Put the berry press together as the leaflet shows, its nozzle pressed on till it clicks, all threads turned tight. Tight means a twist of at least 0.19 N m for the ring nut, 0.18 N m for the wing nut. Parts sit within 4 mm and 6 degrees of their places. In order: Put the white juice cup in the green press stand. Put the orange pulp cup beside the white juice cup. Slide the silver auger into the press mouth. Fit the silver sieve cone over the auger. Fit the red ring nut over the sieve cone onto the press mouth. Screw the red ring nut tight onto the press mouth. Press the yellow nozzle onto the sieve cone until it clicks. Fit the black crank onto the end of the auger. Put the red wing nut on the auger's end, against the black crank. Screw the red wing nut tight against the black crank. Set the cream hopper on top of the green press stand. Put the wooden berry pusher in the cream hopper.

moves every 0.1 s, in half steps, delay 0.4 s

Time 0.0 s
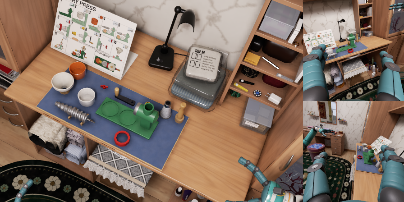C557 R591769348408507539537479591126t500425646i512574647m488574647e671834314 L434796337570508571569521431126t500575645i512426647m488426647e414848251

hold
B501501499
B503503496
B507507491
B510511487
B514514483
B517517479
B520520475
B523524471
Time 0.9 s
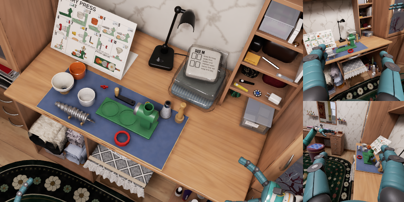C557 R590769348409507541539479590126t500425646i512574647m488574647e669834312 L432796342571508570567521429126t500575645i512426647m488426647e411848256

B526526468
B528528465
B531530462
B533533460
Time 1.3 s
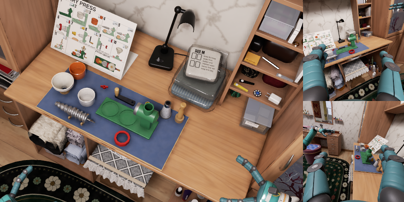C557 R587769350412507547544479587126t500425646i512574647m488574647e662834309 L429796353575508565563521425126t500575645i512426647m488426647e401848271

B535534458
B536535456
B538536454
B538537453
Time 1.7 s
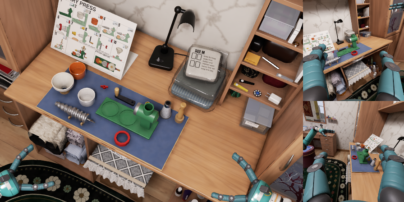C557 R582769353417507556554479582126t500425646i512574647m488574647e652834304 L425795373582508557554521419126t500575645i512426647m488426647e388848296

B539538452
B539538452
B539538452
B539538453
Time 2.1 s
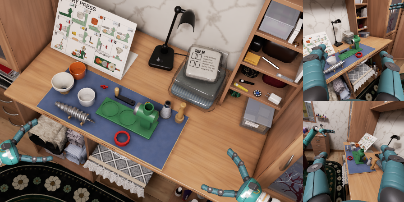C557 R576769359425507566564479574126t500425646i512574647m488574647e639834300 L423796399589508545543521412126t500575645i512426647m488426647e376848328

B538537454
B537536455
B535534457
B533533459
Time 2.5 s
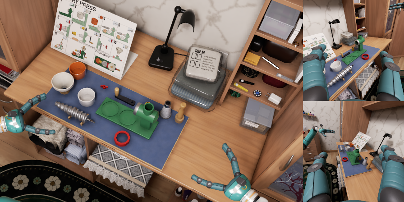C557 R570769365436507576574479564126t500425646i512574647m488574647e624834298 L425796427594508532530521407126t500575645i512426647m488426647e368848363

B532531461
B529529464
B527526467
B524524470
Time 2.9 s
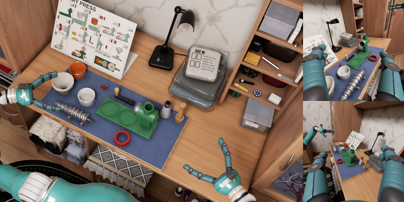C557 R566769372446507584582479554126t500425646i512574647m488574647e611834298 L430796452598508519517521404126t500575645i512426647m488426647e365848396

B521521474
B518518478
B515515481
B511512485
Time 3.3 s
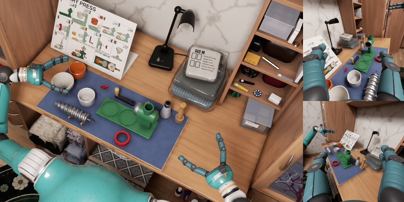C557 R563769377456507589587479545126t500425646i512574647m488574647e600834300 L437796472599508509507521403126t500575645i512426647m488426647e366848421

B507508490
B504505495
hold
hold
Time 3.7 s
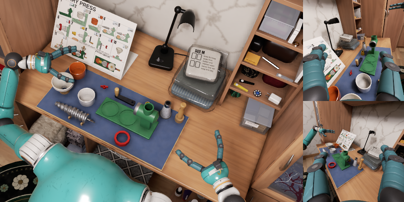C557 R562769381461507592590479539126t500425646i512574647m488574647e595834301 L442796483600508503501521402126t500575645i512426647m488426647e368848436

hold
hold
hold
hold
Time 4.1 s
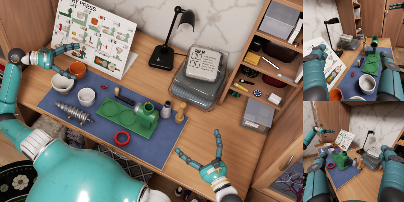C557 R561769382463507592590479538126t500425646i512574647m488574647e594834301 L443796486600508501500521402126t500575645i512426647m488426647e368848438

R500494500 L500494500
R499484498e499484498 L500482498e498482500
R499470498e497470495 L499468498e497466497
R499458498e497458495 L499456498e497456497
R500450500e501450496 L500450500500500500500e498450501
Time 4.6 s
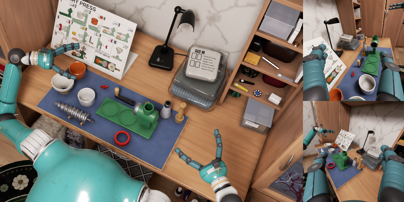C557 R561768382463507592590479538126t500425646i512574647m488574647e594834301 L443795486600508501500521402126t500575645i512426647m488426647e368847438

R500442500502500499500e503444497 L500444500e497446503
R500448498e501450496 L500448500502500499500e498450501
R500456498e499456498 L500454500e498454500
R500458500e499458498 L500458500e500456498
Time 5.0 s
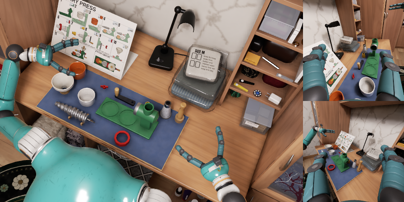C557 R561760381463507592590479538126t500425646i512574647m488574647e594825300 L442786485600507501500521402126t500575645i512426647m488426647e367838438

R500454500e499452498 L500454500e500454498
R498454500e499454496 L500454500e500452498
R499458498e497456495 L498456500e501454496
R500460498e495458495 L498458500e501456496
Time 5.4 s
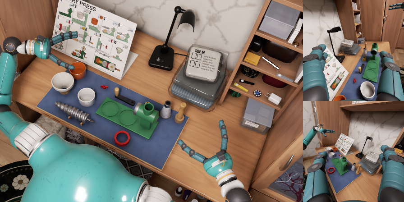C557 R561749381462506592590478538126t500425646i512574647m488574647e594814299 L442775485600507501500522403126t500575645i512426647m488426647e367828438

R500458500e495458495 L500458500e501456494
R500458500e496456493 L502460500e501454494
R500462502e494458492 L502464500e502456492
R501472502e490466491 L500472500e503460488
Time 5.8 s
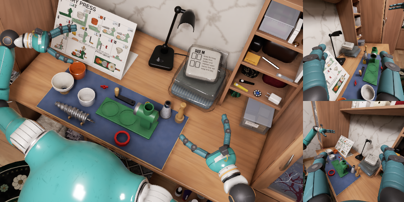C557 R561740380462506592590478538126t500425646i512574647m488574647e594805299 L442765485600507501500522403126t500575645i512426647m488426647e367818438

R503484505498500501500e488476491 L501486502498500501500e503468486
R503498505 L501502504
R501504504 L501508504
hold
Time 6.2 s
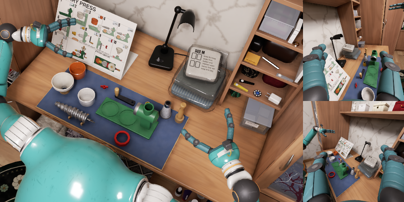C557 R561732381462506592590478538126t500425646i512574647m488574647e592796297 L442757485600507501500523403126t500575645i512426647m488426647e368809436

L500492498
R500496498
L500500498500498502500t500495500i500505500m500505500
L506518501499492506500t500488500i500512500m500512500
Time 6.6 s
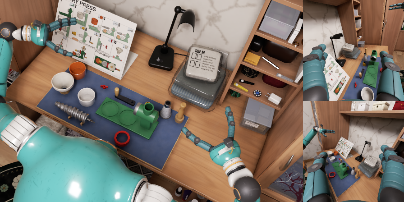C557 R561732382462507592590480538126t500425646i512574647m488574647e591795296 L443759486600507501500521402126t500575645i512426647m488426647e368807435

L516540502498484510500t500488500i500512500m500512500
L526568504494474515500t500490500i500511500m500511500
L530590505492464519500t500493500i500504500m500504500
L532606503489454520500t500494500i500504500m500504500
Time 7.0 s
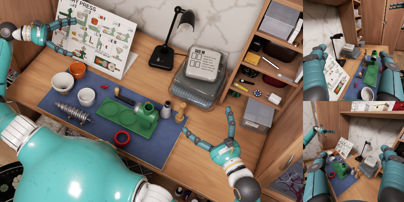C557 R562732382462507592590480538126t500425646i512574647m488574647e591795296 L443760486600509504502521402121t500570646i512431647m488431647e367807434

L532612503490450518500i500504500m500504500e478528437
L530608503488452516500t500501500e493530449
L526604504486454515500t500500499i500503500m500503500e511536463
L522600501484454515500t500502500i500501500m500501500e529544472
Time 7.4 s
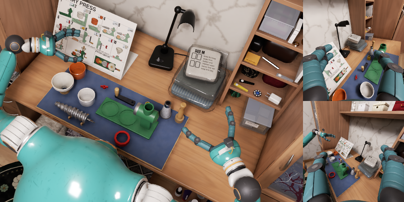C557 R561732382462507592590480538126t500425646i512574647m488574647e591795296 L449779487593523527524517404101t500559646i512441647m488441647e362812423

L521598499482452514500t500492501i500507501m500507501
L520592492483450512500t500498500i500501500m500501500
L520592486481446512500t500492500i500506500m500506500
L516586475477442511500t500502499i500497499m500497499
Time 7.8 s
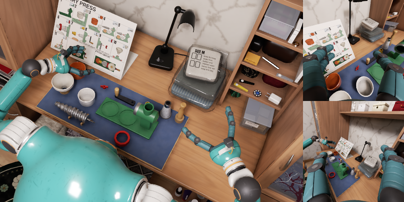C557 R561732382462507592590480538126t500425646i512574647m488574647e591795296 L455802488576536554553512416096t500558646i512444647m488444647e364821414

L511576461475438509500
L500566447476436505500
L488556436477434501500e596542442
L479546431482438500500e578530440
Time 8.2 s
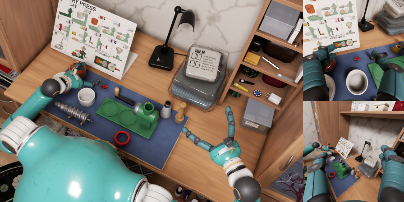C557 R561732382462507592590480538126t500425646i512574647m488574647e591795296 L458824484543553573584506446088t500553646i512448647m488448647e381835407

L475536432485444501500e561520440
L477524447490458500500e541510454
L483516467494474501500
L491510486498488501500
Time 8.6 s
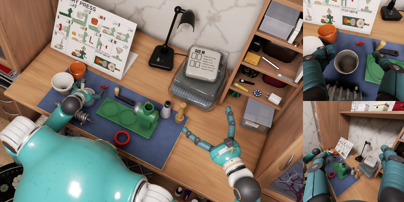C557 R562732382462507592590480538126t500425646i512574647m488574647e591795296 L456835472512563576599501483094t500556645i512445646m488445646e401845395

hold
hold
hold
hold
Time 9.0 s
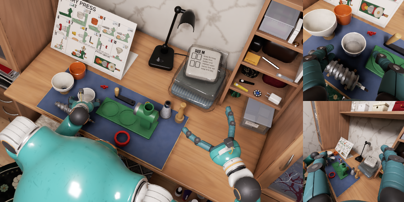C557 R561731382462507592590479538126t500425646i512574647m488574647e591795296 L452839464496567574600500505094t500556645i512445646m488445646e406846387

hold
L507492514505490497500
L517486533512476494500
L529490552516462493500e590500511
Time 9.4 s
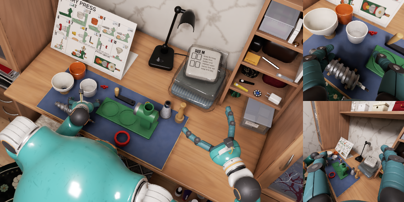C557 R561731382462507592590479538126t500425646i512574647m488574647e591795296 L452839464496567574600500505094t500556645i512445646m488445646e407846387

L535498562514450495500e624492506
L530506556502448500500e630482514
L521512542493456504500e606474531
L510512527489468504500
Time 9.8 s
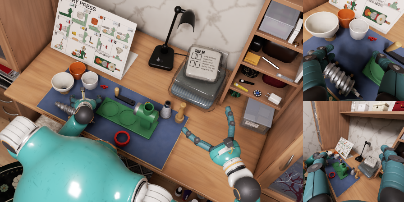C557 R561732382462507592590479538126t500425646i512574647m488574647e591795296 L456837473483561577597495526094t500556645i512445646m488445646e417846389

L505506515491480502500
hold
hold
L500500500500500500500
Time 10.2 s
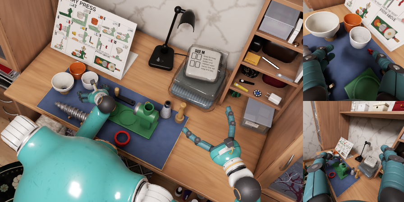C557 R562732382462507592590480538126t500425646i512574647m488574647e591795296 L459839480461564567586498551094t500556645i512445646m488445646e439842394

hold
L501500504
L503502523
L502504546501500502500
L494514560503500503500
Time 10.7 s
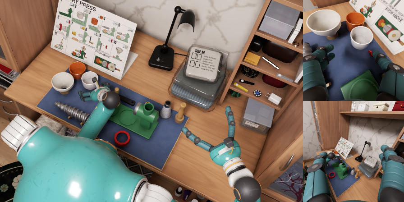C557 R561731382462507592590479538126t500425646i512574647m488574647e591795296 L459839481458564564584500555094t500556645i512445646m488445646e441841396

L487526565503500503500
L481534557
L475536544t500494500i500505500m500505500e477502521
L481530530t500486500i500513500m500513500
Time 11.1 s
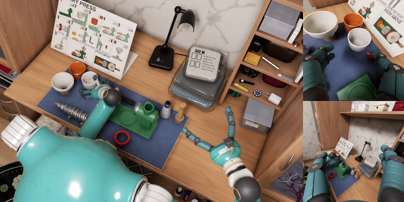C557 R561731382462507592590479538126t500425646i512574647m488574647e591795296 L459840487457564564584500555094t500556645i512445646m488445646e442840401

L487520520t500487500
L494508509t500492500i500512500m500512500
Lt500505500i500500501m500499500
L498502500t500499500i500504500m500502500
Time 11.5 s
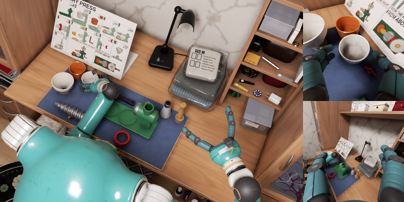C557 R561731382462507592590479538126t500425646i512574647m488574647e591795296 L454847499457562565583500555084t500551645i512449646m488449646e438840406

Lt500491500i500508500m500506500
Lt500482499i500515499m500514499
Li500516499m500515499
Lt500483498i500517498
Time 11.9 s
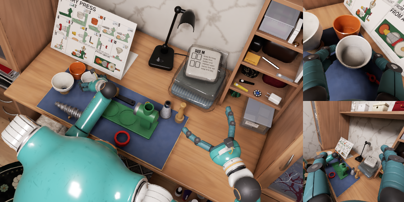C557 R561731381462507592590479538126t500425646i512574647m488574647e591795296 L454848500457562565584500555075t500548646i512455647m488456646e437840406

hold
L500496500
L502482499500502500500
L505464495500506500500
L519448482502518500500
L531440462502532499500e488510481
